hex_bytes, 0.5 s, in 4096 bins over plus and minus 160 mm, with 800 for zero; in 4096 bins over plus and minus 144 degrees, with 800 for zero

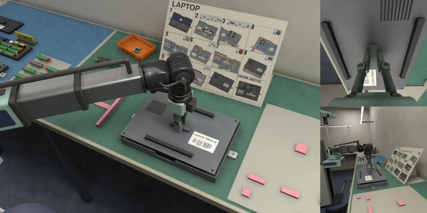R 20 761 613, -1 100 0, 48 0 88, 17. Base. Camera 820, -4 74 67, 100 6 0

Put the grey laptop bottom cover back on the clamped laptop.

7F280884D800800800FFF800800800
